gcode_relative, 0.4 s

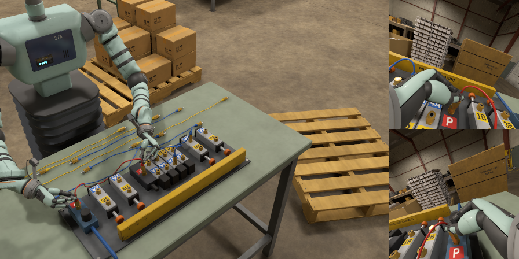R 592 -226 106, 28 87 -41, 95 -30 1, 0, tips 14 31 106, 14 43 105, 5 37 57. L 601 45 109, 39 -82 -41, -90 -43 -1, 0, tips 17 -33 105, 14 -41 105, 6 -36 60. Base. Camera 1430 -464 1036, -58 52 -63, 66 75 2

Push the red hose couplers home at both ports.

T1 G91 G1 X0.0 Y0.8 Z0.2
T1 M100 (thumb) 0.0 4.0 -2.1
T1 M100 (index) 0.5 -4.4 -2.5
T1 M100 (middle) 0.0 0.0 -2.4
T2 G91 G1 X-0.3 Y1.8 Z-8.4
T2 M100 (thumb) -0.3 6.8 3.8
T2 M100 (index) -1.5 -7.5 4.0
T2 M100 (middle) 0.0 -0.1 -2.5
